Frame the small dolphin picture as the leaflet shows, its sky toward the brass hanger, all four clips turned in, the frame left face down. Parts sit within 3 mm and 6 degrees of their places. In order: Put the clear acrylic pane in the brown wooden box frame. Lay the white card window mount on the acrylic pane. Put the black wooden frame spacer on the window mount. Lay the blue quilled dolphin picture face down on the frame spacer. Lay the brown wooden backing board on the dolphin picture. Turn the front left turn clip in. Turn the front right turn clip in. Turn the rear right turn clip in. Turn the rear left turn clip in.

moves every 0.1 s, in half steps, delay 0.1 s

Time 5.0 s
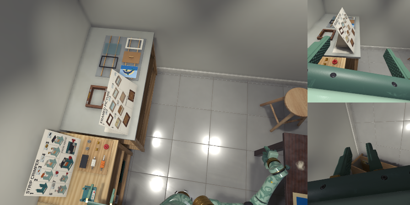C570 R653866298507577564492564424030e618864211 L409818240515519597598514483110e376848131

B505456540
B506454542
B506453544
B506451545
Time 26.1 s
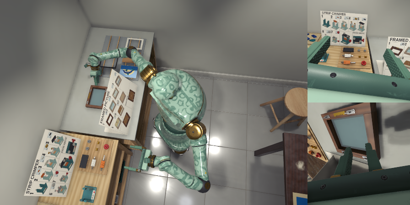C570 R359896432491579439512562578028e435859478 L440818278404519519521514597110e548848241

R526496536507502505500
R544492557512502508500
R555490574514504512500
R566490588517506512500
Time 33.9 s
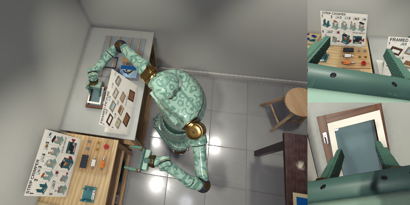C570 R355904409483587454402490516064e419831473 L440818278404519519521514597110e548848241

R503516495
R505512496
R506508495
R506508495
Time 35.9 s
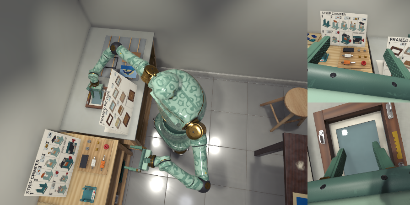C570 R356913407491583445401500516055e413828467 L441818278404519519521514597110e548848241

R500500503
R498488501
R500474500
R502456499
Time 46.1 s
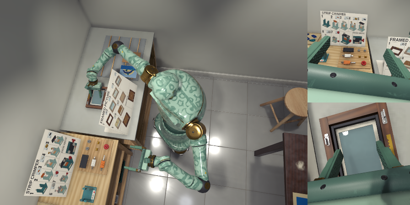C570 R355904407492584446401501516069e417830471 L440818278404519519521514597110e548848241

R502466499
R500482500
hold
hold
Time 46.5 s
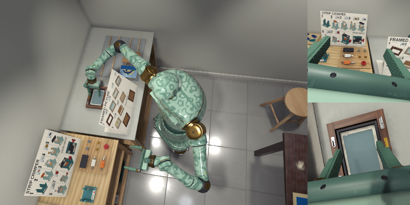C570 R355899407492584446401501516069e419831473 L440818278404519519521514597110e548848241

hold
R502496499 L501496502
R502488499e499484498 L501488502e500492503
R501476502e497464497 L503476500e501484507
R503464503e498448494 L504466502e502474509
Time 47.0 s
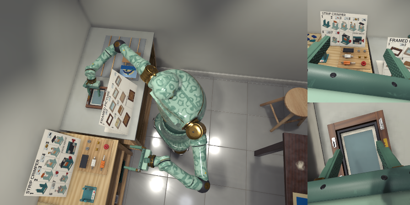C570 R355897407492584446401501516069e418827472 L440816278404519519521514597110e547846241

R503458503e497436493 L504458502e502466509
R501450502e497430493 L501450502498500501500e499460508
R501442502e501430494 L501442502e496454508
R501446502e499434493 L503446500e498454507
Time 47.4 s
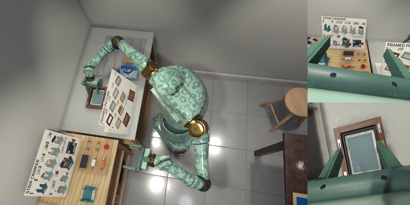C570 R355886407492583445401501516069e418813471 L441805278403518519521514597110e547838243

R501456502e498440491 L503456500e501460507
R501462502e498446491 L500460500e501464507
R500458500e499448493 L500458500e501460507
R500458500e499448493 L501460502e503460507
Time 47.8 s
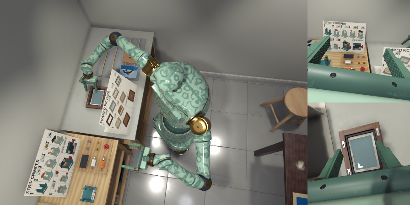C570 R355877407492583445401501515069e418801469 L441795278403518519521514597110e547829244

R500458500e499448493 L500458500e503460507
R500456500501500502500e499446493 L500456500e502458509
R501456502e499446493 L500456500e503458507
R501454502e499446493 L502454499e502456506
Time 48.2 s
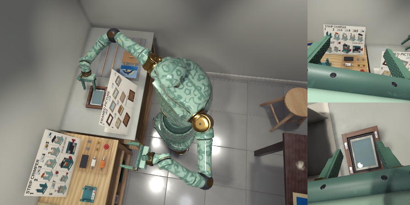C570 R355867407492584446401500516069e417789468 L441786278403518519521514597110e548820246

R501458502e499452493 L502458499e502458506
R501458502e499454493 L500458500e501460504
R500460500e499458493 L500462500e501462504
R500466500e498462494 L500466500e502466506
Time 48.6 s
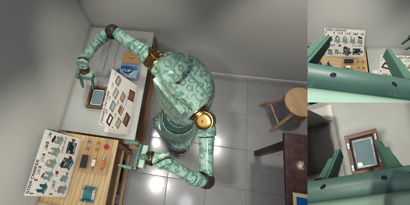C570 R355858407492584446401500516069e417779466 L441778278403518519521514597110e548811247

R500462500e498460494 L500462500502500499500e502462506
R500456500e499454493 L500456500e501458504
R500458500e499456493 L501458502e501460504
R501464502e498458494 L500464500e502464506
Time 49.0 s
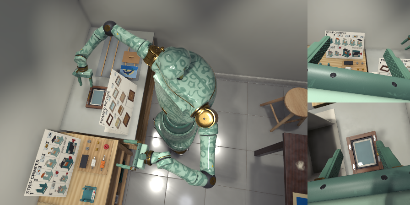C570 R355850407492584446401500516069e417770465 L441769278404519519521514597110e548803248

R501472502e495460491 L499472498e508466507
R500480500 L502480499e507478505
R500492500502500499500 L502492499e501492502
hold
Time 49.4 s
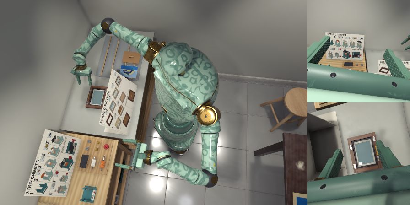C570 R355846407492584446401501515069e416764463 L441765278404519519521514597110e549798249

hold
hold
hold
hold
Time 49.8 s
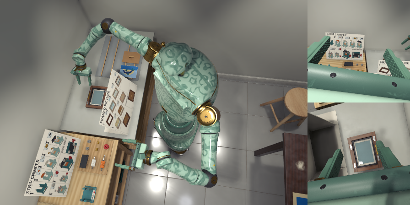C570 R355846407492584446401501516069e416764463 L440765278404519519521514597110e549798249

B497498506
B491494518
B483489531
B477485543
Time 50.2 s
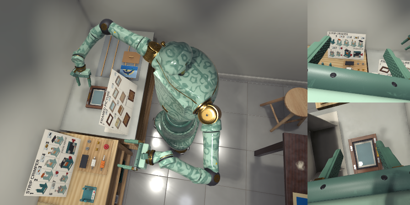C570 R355846402495584446401501511069e414764462 L447766277403519514517513598110e557798255

B471481555
B467477564
B464474570
B462472574
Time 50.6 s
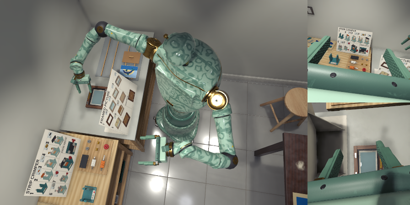C570 R359846387505584446400501492069e405764457 L472765281402519496498514599110e584798279

B460472576
R501498502 B461473575
B463474571
B466476565
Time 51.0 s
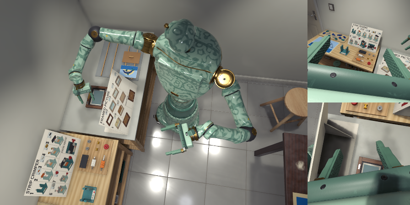C570 R367846371517584448404501470069e397764448 L501765292405519474477514596110e610798314

B471480556
B477484545
B483489533
B489493520
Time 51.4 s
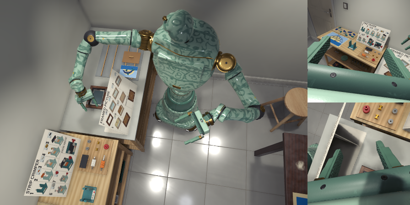C570 R373846361524584451410501457069e392764441 L517765302410519461463514592110e622798338

hold
hold
hold
hold
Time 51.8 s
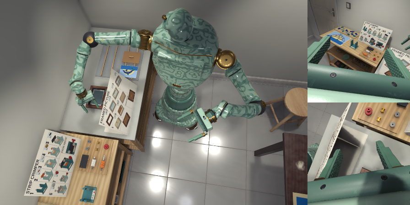C570 R374846360524584452410501456069e392764441 L518765302410519460462514592110e623798341

hold
R495500518506510496500
R486504537511522491500
R480506558517534489500
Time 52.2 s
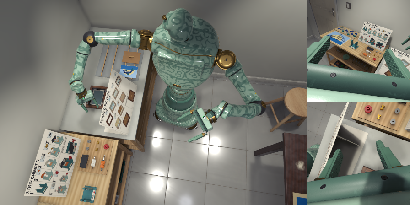C570 R372846363523585453407505463069e392763443 L518765302410519460462514592110e623798341

R477508576523546484500
R474510588527554482500
R473512596531558482500
R475514596531562484500
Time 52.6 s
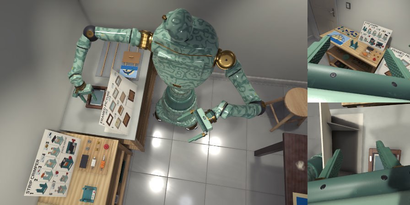C570 R367849381518591462402521503069e393760451 L518765302410519460462514592110e623798341

R478516596529564486500
R483516597527564488500
R487516597528564492500
R490518593526566494500
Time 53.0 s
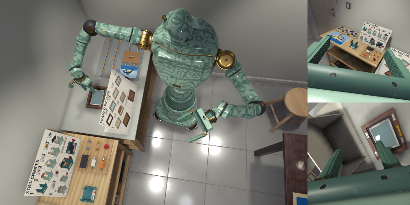C570 R363853401512596474418524551069e395752454 L518765302410519460462514592110e623798341

R496520590524566496500
R500522590520568499500
R506524588518568503461
R512524583516568505500
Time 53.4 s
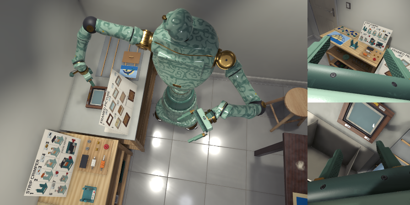C570 R363858420503599485454515588051e398745452 L518765302410519460462514592110e623798341

R518526581515568507500
R525530576511568509500
R531532574509568511500
R539534570505568514500
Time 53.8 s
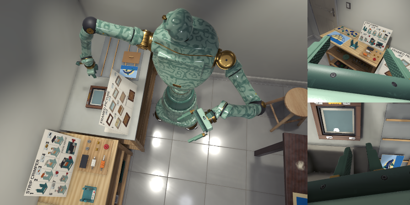C570 R368865437491600495503505600030e399743447 L518765302410519460462514592110e623798341

R547538565503566516500
R554540560499566518500
R562542556496566522500
R572544551492564525500e483550545
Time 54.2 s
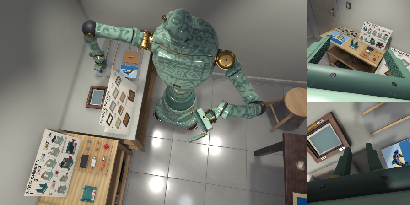C570 R379874450478597502550509586030e396748446 L518765302410519460462514592110e623798341

R579548547490564525500
R589550536486562525500
R594552532482558527500
R600552523480556529500
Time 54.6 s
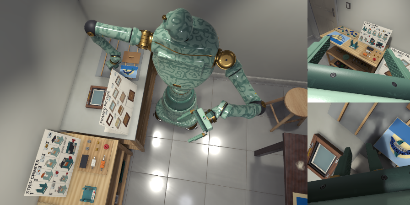C570 R398885459462592507580528553030e394766462 L518765302410519460462514592110e623798341

R605554517476552530500
R609554511474548528500
R611552506474544528500
R604546501476540526500
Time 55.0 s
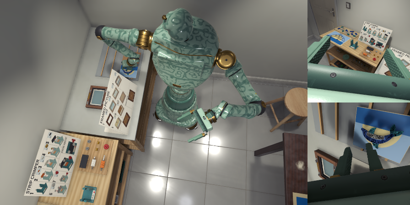C570 R421896462447585509585551514030e402800477 L518765302410519460462514592110e623798341

R596542499478534524500
R576532499481524519500
R554522498487516513500
R528512498492508507500
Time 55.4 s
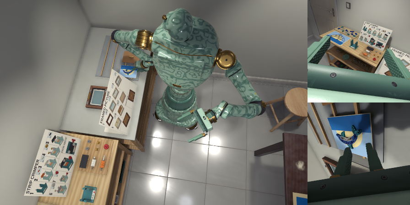C570 R438904462438578510577563490030e420820486 L518765302410519460462514592110e623798341

hold
hold
hold
R492514501501502508500
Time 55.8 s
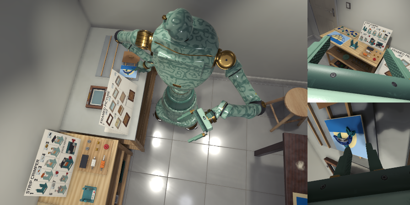C570 R439904462437577510576564488030e421822487 L518765302410519460462514592110e623798341

R486528503503504516500
R490526503503504520500
R496518500504502522500
R500512500503500520500
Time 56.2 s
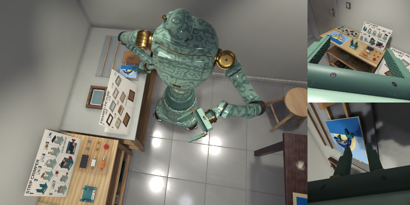C570 R436910463427567513566574488030e429828487 L518765302410519460462514592110e623798341

R500510500503500514500
R500506500
R500504500500500502500
hold
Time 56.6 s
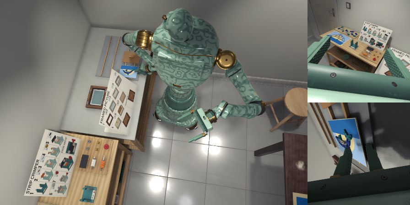C570 R437911463423562514561578489029e433831487 L518765302410519460462514592110e623798341

hold
R500496500500500504500
R498488500501500512500
R492486501501500516500
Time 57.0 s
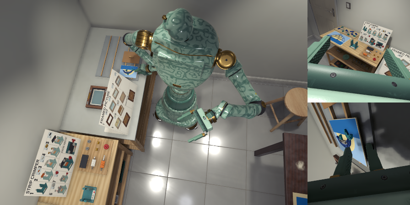C570 R436910463420558514558581490030e435832488 L518765302410519460462514592110e623798341

R488488501503500516500
R480492503
R476496506500498504500
R472498506
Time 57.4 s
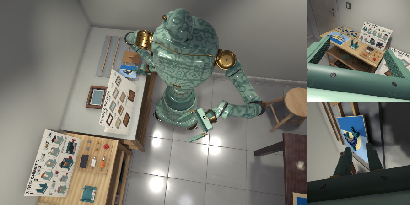C570 R432908463416552515551585491030e436832489 L518765302410519460462514592110e623798341

R472496504500500500500e474490494
R472496504e473488492
R472498506e476488494
R472500506
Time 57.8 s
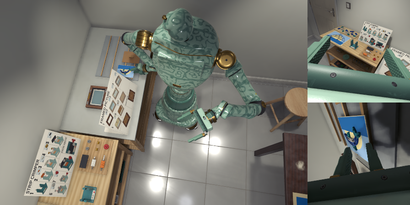C570 R426908464416552515551585491030e431829488 L518765302410519460462514592110e623798341

R472500506
R472500504
R474500504
R482500503
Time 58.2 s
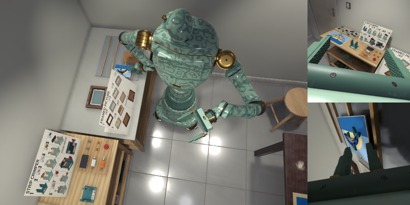C570 R421908465416552515551585491030e427827487 L518765302410519460462514592110e623798341

R490500503
R502500500500500496500
R510500499500500494500
R508500499
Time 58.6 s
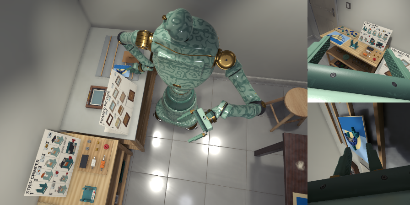C570 R420908465417554515553584491030e426826487 L518765302410519460462514592110e623798341

R504500502500500498500
hold
hold
R498506500497500486500
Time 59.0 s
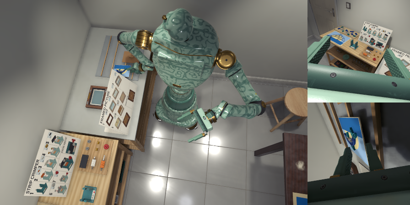C570 R421908465418555515554584491030e425826487 L518765302410519460462514592110e623798341

R496512500496500474500
R496514500496500474500
R496510502497500480500
R494504502500500498500
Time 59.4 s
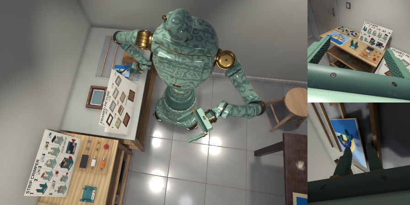C570 R420910465428568512567573488030e418820484 L518765302410519460462514592110e623798341

R490500503503500514500
R488498503504500522500e524526500
R486498501504500522500
R484498501503500518500
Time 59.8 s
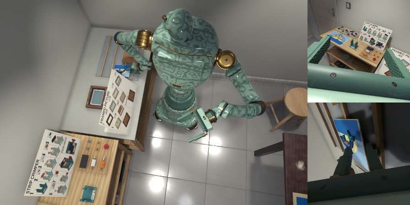C570 R418910466420558514557581490030e422824484 L518765302410519460462514592110e623798341

R482498503501500512500
R488496503500500506500
R496494500
R500490500500500502500
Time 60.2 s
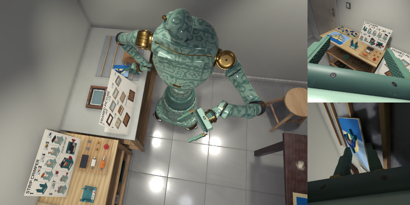C570 R415910466417553515553584491030e423825485 L518765302410519460462514592110e623798341

R498486500500500504491
R498482502500500504500
R498478502500500506490
R498478500
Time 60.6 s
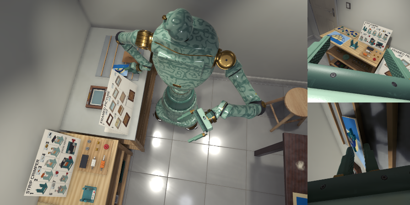C570 R415906466415551515550586491012e423824486 L518765302410519460462514592110e623798341

R498482500502500504500
R498490500
R500496500500500502500
hold
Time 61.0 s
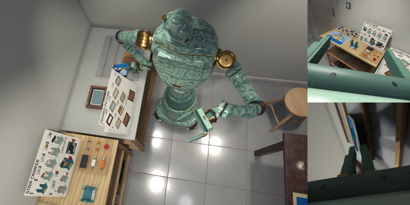C570 R414904466414549515548587492012e423823487 L518765302410519460462514592110e623798341

R500500500500500500488
hold
hold
hold
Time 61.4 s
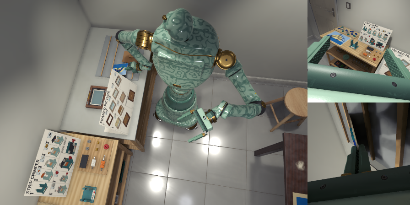C570 R414903466414548515548588492003e423823487 L518765302410519460462514592110e623798341

hold
hold
R506486500
R510466499498500494500
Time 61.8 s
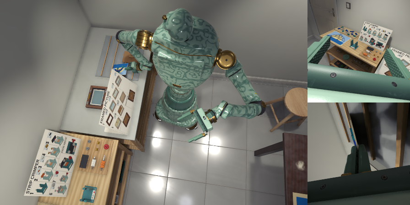C570 R415902466414548515547588492002e423823488 L518765302410519460462514592110e623798341

R516446499497500490500
R514430499499496490500e469450512
R498424500500486494500e454438501
R478430502500474496500
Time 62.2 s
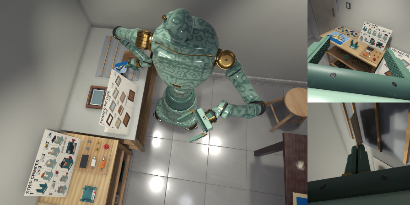C570 R417889466417554511554584493001e416812490 L518765302410519460462514592110e623798341

R452442503502458500500
R432454503506446504500
R424464499513440509500
R426470497517438515500
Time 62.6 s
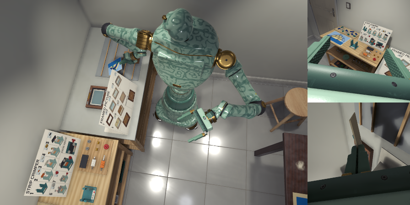C570 R404878466417553482550585517001e402795481 L518765302410519460462514592110e623798341

R431476493523438520500
R437480490526440524500
R443484486528444530500
R449486483530448534500
